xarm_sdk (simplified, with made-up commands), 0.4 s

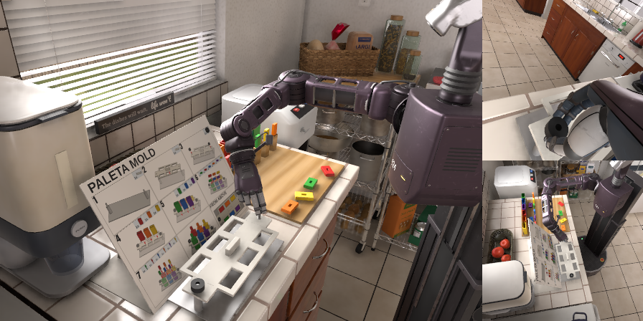R 436 -16 100, -24 -3 -97, -13 99 0, 20, tips 12 22 104, 20 56 105, 5 55 105, -9 36 47, -18 35 43. Base. Camera 473 739 643, 2 -88 -48, -100 -4 3
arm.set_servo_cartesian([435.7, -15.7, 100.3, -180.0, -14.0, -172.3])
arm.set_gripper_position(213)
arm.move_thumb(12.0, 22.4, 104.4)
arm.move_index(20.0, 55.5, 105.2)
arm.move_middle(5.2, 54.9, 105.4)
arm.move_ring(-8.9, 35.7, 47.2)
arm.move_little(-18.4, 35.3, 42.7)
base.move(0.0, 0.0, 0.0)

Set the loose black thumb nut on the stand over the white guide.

arm.set_servo_cartesian([436.1, -16.0, 95.0, -179.8, -12.0, -172.3])
arm.set_gripper_position(59)
arm.move_thumb(13.4, 42.8, 98.1)
arm.move_index(18.9, 45.3, 102.2)
arm.move_middle(4.9, 44.2, 101.3)
arm.move_ring(-9.1, 35.9, 47.2)
arm.move_little(-18.1, 35.3, 42.6)
base.move(0.0, 0.1, 0.0)
